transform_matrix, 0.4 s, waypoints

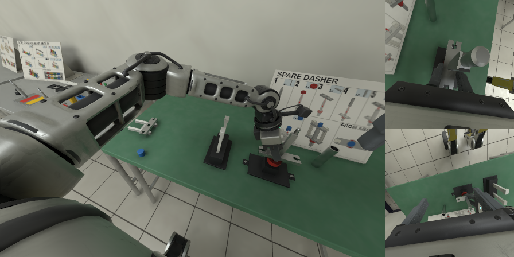R 317 -199 329, 0 0 -100, 0 100 0, 110. L 468 -119 104, 2 -51 -86, -100 -3 0, 32. Base. Head 24 43. Camera 116 33 457, 67 29 -68, 40 -92 0
right matrix: -1.000 0.000 0.000 0.317 0.000 1.000 -0.001 -0.199 0.000 -0.001 -1.000 0.329; gripper: 0.110
left matrix: 0.028 -0.999 0.017 0.468 -0.862 -0.033 -0.505 -0.119 0.506 -0.001 -0.863 0.104; gripper: 0.032
base: 0.000 0.000 0.000
head: 0.413 0.749

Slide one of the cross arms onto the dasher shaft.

left matrix: 0.029 -0.999 0.017 0.467 -0.862 -0.034 -0.507 -0.119 0.507 0.000 -0.862 0.087; gripper: 0.000
head: 0.410 0.749
